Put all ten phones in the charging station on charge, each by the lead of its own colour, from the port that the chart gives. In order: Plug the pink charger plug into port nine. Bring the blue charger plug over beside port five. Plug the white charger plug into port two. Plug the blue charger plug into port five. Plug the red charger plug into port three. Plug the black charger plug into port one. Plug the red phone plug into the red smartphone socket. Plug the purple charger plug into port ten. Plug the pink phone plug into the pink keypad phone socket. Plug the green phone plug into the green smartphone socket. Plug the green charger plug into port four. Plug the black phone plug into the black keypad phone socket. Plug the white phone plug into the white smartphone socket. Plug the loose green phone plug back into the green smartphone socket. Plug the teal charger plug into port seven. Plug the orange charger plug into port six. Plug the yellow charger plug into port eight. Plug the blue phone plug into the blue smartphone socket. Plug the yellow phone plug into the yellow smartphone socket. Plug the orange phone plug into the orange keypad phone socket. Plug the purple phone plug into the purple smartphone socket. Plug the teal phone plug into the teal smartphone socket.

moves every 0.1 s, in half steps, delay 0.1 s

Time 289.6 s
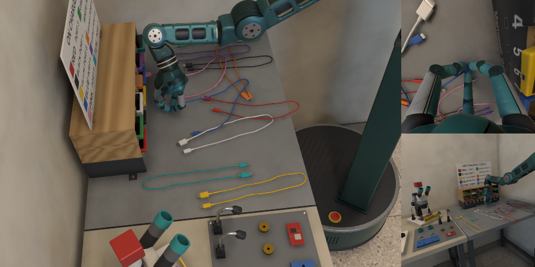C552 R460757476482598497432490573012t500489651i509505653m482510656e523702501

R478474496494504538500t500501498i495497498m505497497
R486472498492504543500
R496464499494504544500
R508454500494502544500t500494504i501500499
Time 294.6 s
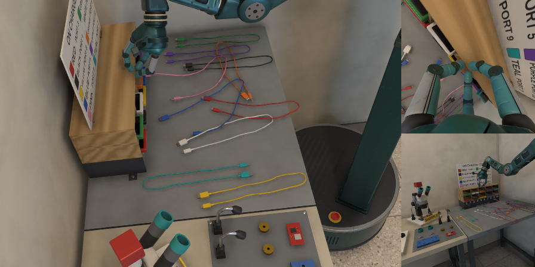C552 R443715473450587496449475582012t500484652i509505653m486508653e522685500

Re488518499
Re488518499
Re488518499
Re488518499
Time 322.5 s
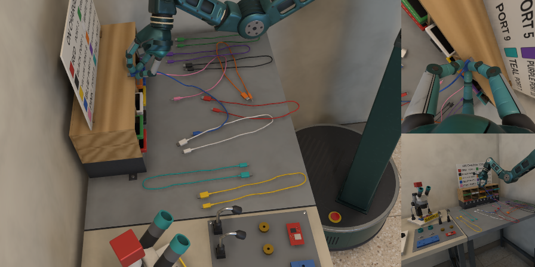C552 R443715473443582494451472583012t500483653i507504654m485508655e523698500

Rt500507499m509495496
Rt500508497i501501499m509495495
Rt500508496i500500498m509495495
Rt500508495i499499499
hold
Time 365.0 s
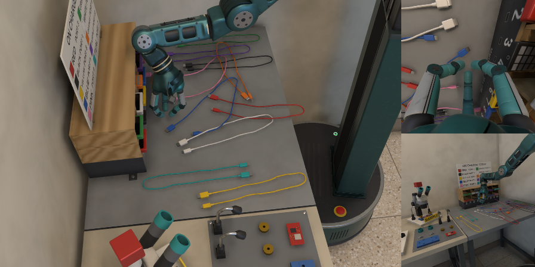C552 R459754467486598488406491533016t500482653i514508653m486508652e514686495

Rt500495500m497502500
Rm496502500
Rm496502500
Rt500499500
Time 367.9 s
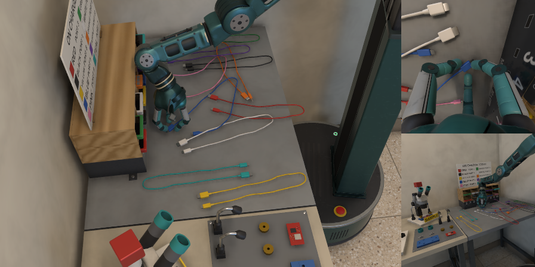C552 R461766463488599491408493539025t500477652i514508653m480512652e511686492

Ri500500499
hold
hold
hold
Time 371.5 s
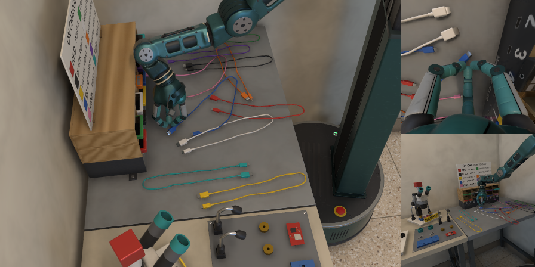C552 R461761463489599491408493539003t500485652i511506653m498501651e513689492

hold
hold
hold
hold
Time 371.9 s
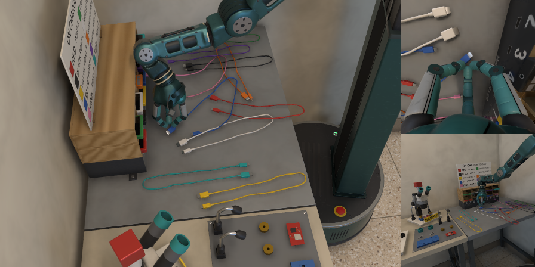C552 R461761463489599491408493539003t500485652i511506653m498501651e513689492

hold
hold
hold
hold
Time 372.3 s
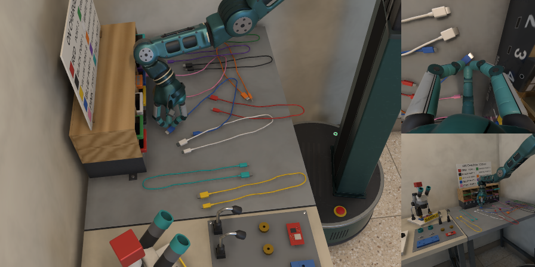C552 R461761463489599491408493539003t500485652i511506653m498501651e513689492

hold
hold
hold
hold
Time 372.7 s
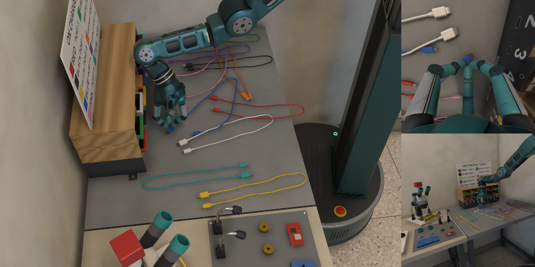C552 R461761463489599491408493539003t500485652i511506653m498501651e513689492

R496488513497500503500
R491476524496498507500
R494482521
R498494508
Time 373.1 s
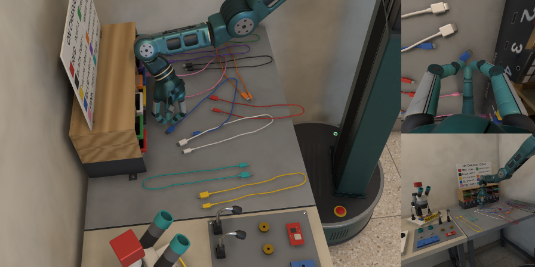C552 R460758466486598489408491538003t500485652i511506653m498501651e515692495

R500500500
hold
Rt500492500i503502499m495503500
hold
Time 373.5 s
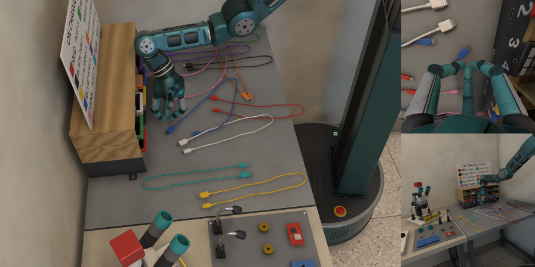C552 R459758466486598489408491538004t500484652i511506653m498501651e515692495

hold
Rm495503500
Rm495503500
Rm495503500
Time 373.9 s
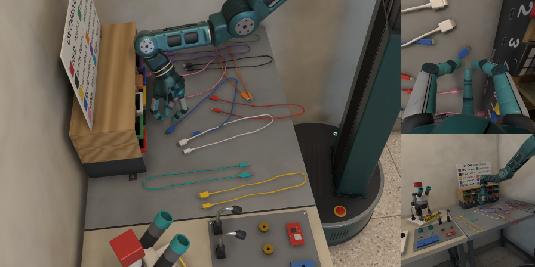C552 R459758467486598489408491538016t500477652i514508652m492505651e515692495

Rm495503500
Rm494503500
Rm493504501
Rm493504501
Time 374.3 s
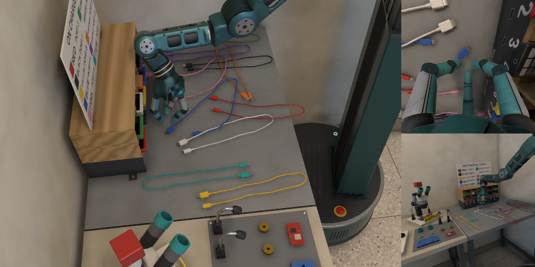C552 R459758467486598489408491538021t500477652i514508652m486508651e515692495

Rm495503501
hold
hold
R503510490498490501500
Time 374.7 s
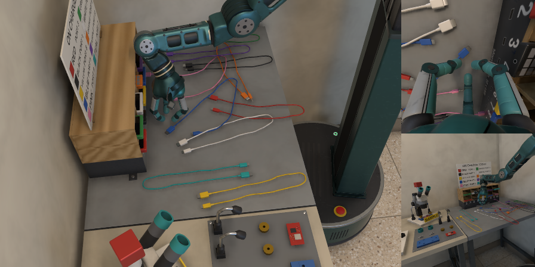C552 R459758466486598489408491538025t500477652i514508652m480512652e515692495

R505520481495480503500
R505522476495476505500
R504522478495478503500
R504524487498486501500
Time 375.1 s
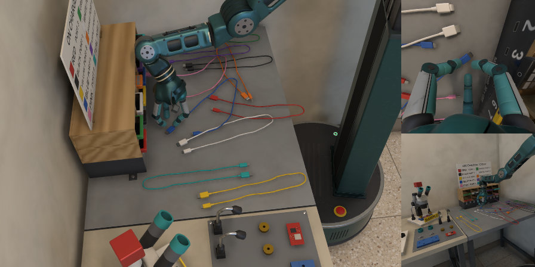C552 R460761463485598484404490525025t500477652i514508652m480512652e514689493

R501522496
R500516500
R500508500
R500504500
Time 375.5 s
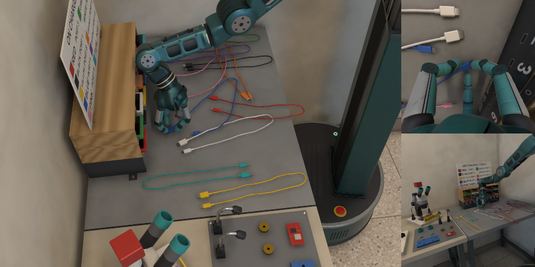C552 R461766461486597483403490521025t500477652i514508652m480512652e512687492

R500504500
Rt500499501m500500501
hold
hold
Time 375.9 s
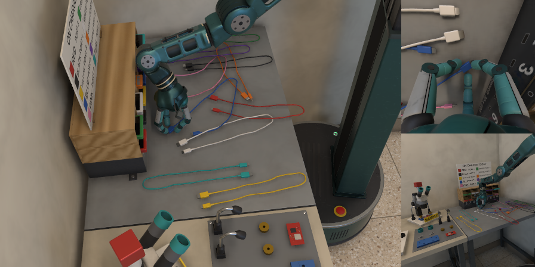C552 R461766461486597483403490522025t500476652i514508652m480511653e512687492

Rm499500501
hold
Rt500498500m498501501
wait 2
Rt500501500m499501500
hold
R500504500507500498500m498501500
R502502501512500495500m498501500
R505502504512500495500t500500501
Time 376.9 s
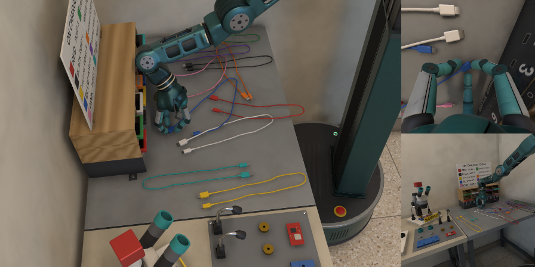C552 R461766461487598487403490521025t500478652i514508652m479512652e510683490

R508502508507500496500m500500501
R511502512505500497500t500498501m501499500
R511502513503500497500t500497501i498499501
R509502511503500497500t500496501i497498501
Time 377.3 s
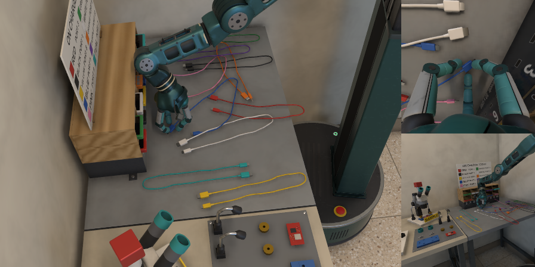C552 R462765463489599491403491521027t500476653i515509653m479512653e510684490

R509504511t500498500i496498500
Rt500500499i494497498
Rt500502499i493496496
Ri493496495
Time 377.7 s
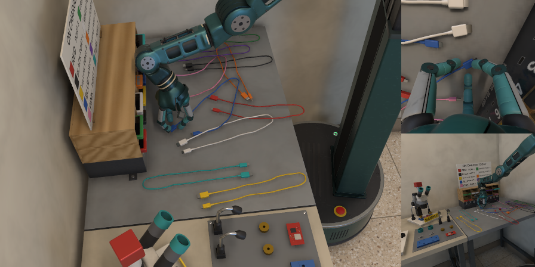C552 R463765464490599491402492520026t500475653i514508653m479512652e512686490

Ri493496495
Ri497498497
Ri502501501
Ri505503503
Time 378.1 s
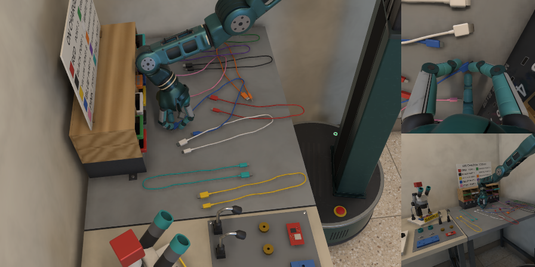C552 R464766465491599492402492521021t500477652i509505649m479512652e512686490

Ri505503503
Rt500498501i506504504
Ri507504505
Ri507504504
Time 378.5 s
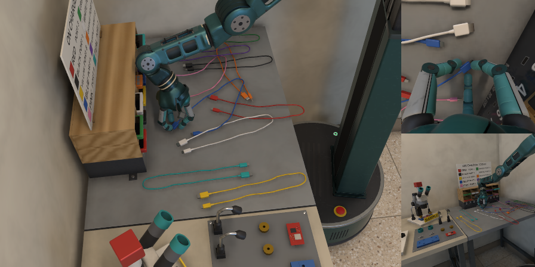C552 R463766465490599492402492521027t500477653i515509654m479512652e512686490

Ri502501501
Ri498499498
Ri496498497
Rt500498500i497498498
R500502500499500498500i498499499
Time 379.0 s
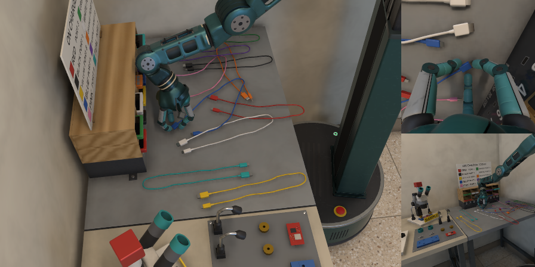C552 R463766465491599492402492521026t500477652i515509653m479512652e512686490

hold
Ri498499500
Rt500499501i497498500
Rt500500501
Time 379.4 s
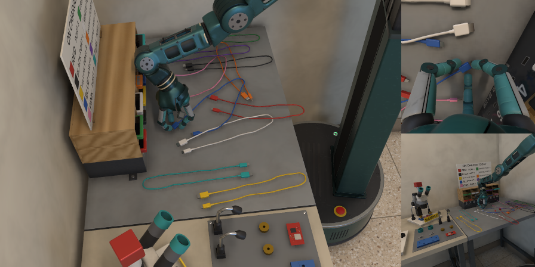C552 R463766465492599491402494521026t500476652i514508653m479512652e510684490

Rt500501501i497498499
R500502500t500501501i499500499
Ri501501499
Ri502501500
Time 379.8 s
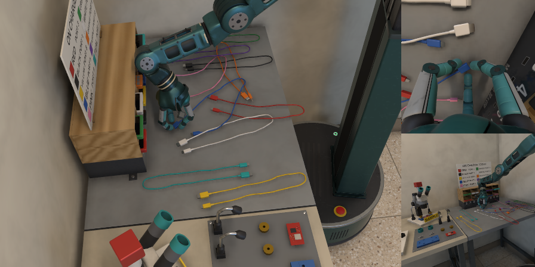C552 R464766465492599491402494521024t500477653i513507652m479512652e510684490

Rt500500499
Rt500499498
Rt500498498
R498494499
R500486500t500500501m500500501
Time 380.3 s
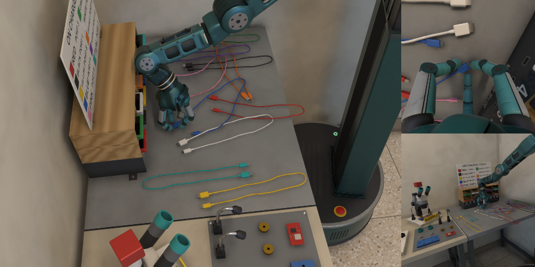C552 R463766465492599491402494521025t500476651i513508652m480512652e511684490

R500478508498500501500
R498478516495502503500
R496486513
hold
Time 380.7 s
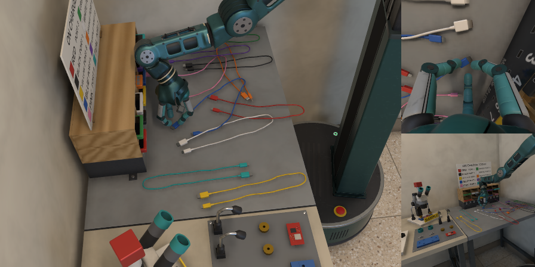C552 R463762467490599489403493522025t500476652i513508652m480512653e514690493

R499498502
hold
R500500500
hold
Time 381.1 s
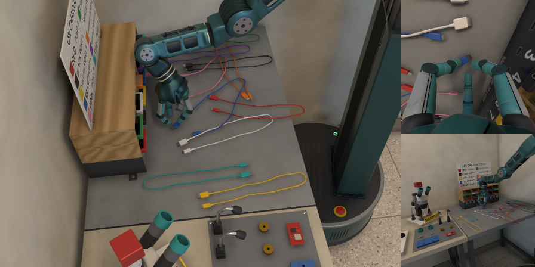C552 R463762467490599489403493522025t500476652i513508652m480512653e514690493

hold
hold
R500494500
R500484500e502488501
R500480500e502480501
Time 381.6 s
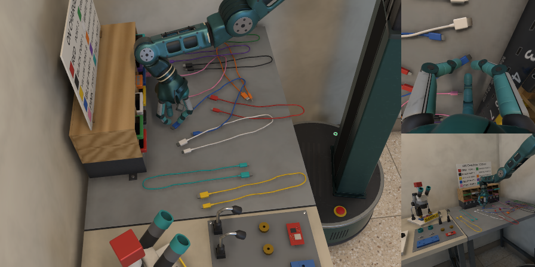C552 R463761467490599489403493522025t500476652i513508652m480512653e514689493

R500486500e500482500
Re502494501
hold
R500500500
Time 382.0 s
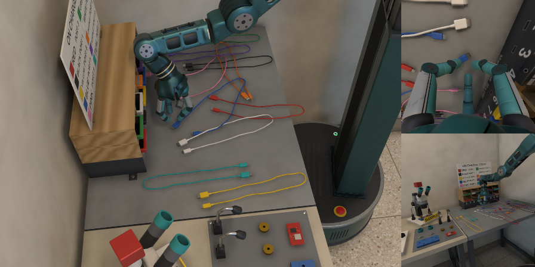C552 R463758467490599489403493522025t500476652i513508652m480512653e514687493

hold
Ri502501500
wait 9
R500502500
R500506500
R500510500e502512501
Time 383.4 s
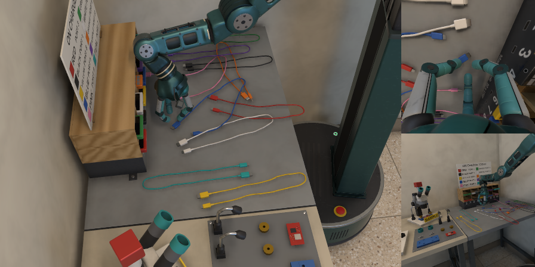C552 R463759467490599489403493522026t500476652i515509652m480512653e514687493

R500508500
hold
hold
hold
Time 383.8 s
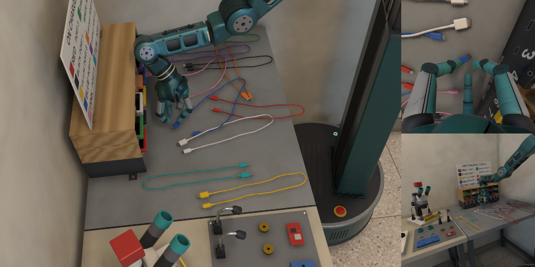C552 R463760467490599489403493522026t500476652i515509652m480512653e514688493

hold
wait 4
R507510496502504499500
R515520492505506495500
R512526493
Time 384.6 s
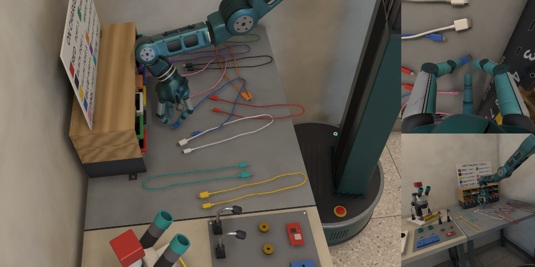C552 R465762466492599491403494524026t500476652i515509652m480512653e514688492

R503522497
R500516500
R499510502
hold
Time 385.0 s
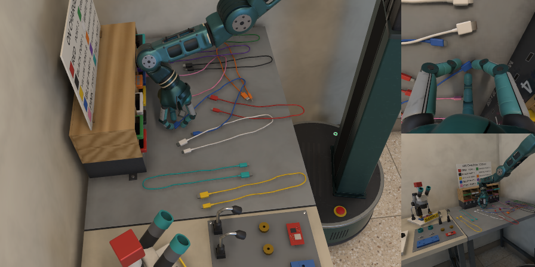C552 R465766466492599492403494524026t500476652i515509652m480512653e513686492

R500504500i501500501
Rm500500499
Ri501501502
Ri502501502
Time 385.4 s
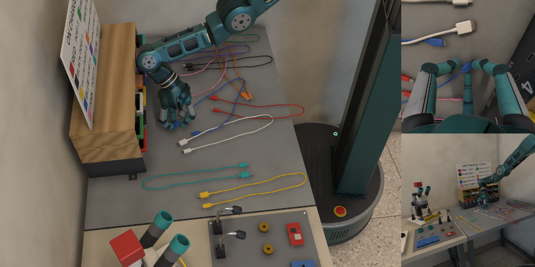C552 R465766466492599492403494524026t500476652i515509652m480512652e512685491

Ri503502502
Ri503502502
Ri504502502
hold
Ri500500499
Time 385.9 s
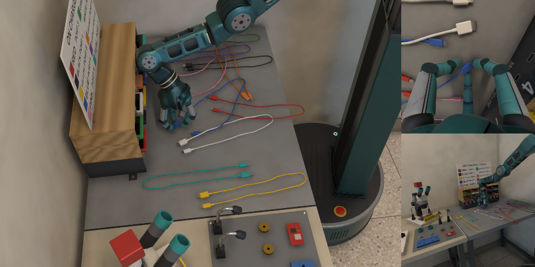C552 R465766466492599492403494524028t500477652i518510654m480512652e512685491

Ri497498497
Rt500500501i497498498
hold
hold
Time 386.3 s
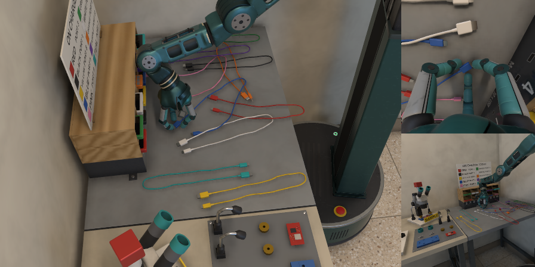C552 R465766466492599492403495524026t500477653i515509652m480512652e512685491

Rt500508500m508496501
Rt500513500
Rt500512500m508495500
Rt500512498m509495498
Rm510494498
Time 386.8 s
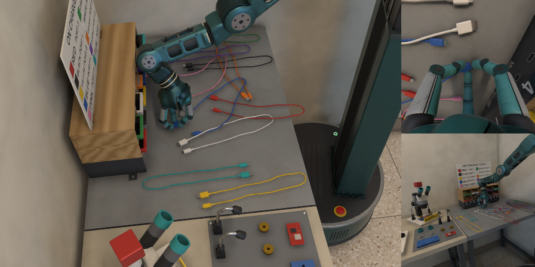C552 R465766466492599492403495524017t500486654i515509652m485509654e512685491

Rt500507495m511494497
Rt500502495m513493495
Rt500495496m516491492
Rt500495496m516491491
